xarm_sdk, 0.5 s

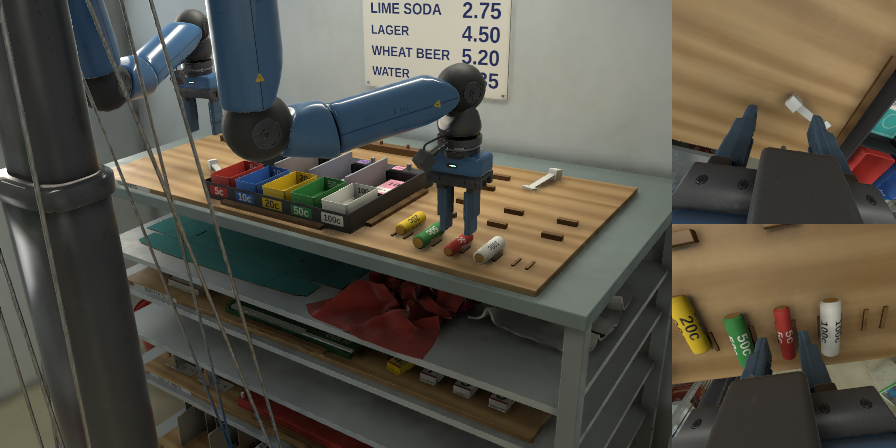R 348 -380 57, 0 0 -100, 3 -100 0, 33. L 446 321 109, 0 0 -100, 13 -99 0, 59. Base. Camera -600 -883 514, 72 58 -39, 61 -79 -5
right.set_servo_cartesian([348.2, -380.0, 56.7, 179.9, 0.0, 1.7])
right.set_gripper_position(300)
left.set_servo_cartesian([446.3, 321.5, 108.7, 179.9, 0.0, 7.7])
left.set_gripper_position(533)
base.move(0.0, 0.0, 0.0)

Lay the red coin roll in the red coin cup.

right.set_servo_cartesian([347.2, -381.5, 33.6, 179.9, 0.0, 0.2])
left.set_servo_cartesian([446.4, 321.3, 108.7, 179.9, 0.0, 7.7])
base.move(0.1, 0.1, 0.0)
